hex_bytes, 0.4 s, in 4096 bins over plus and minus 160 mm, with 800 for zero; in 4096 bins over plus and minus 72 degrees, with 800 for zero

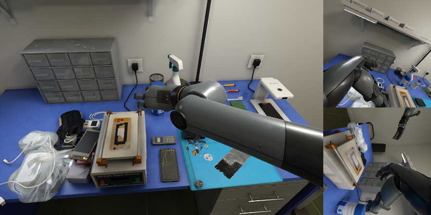R -16 384 464, -6 65 75, -99 -13 3, 78, tips 17 0 124, 28 94 125, 6 95 124, -13 40 66. L -480 267 367, 80 54 27, 35 -5 -93, 96, tips 17 13 122, 29 -106 124, 6 -107 125, -18 -107 121. Camera 659, 0 66 75, 100 -1 0

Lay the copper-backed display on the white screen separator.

done
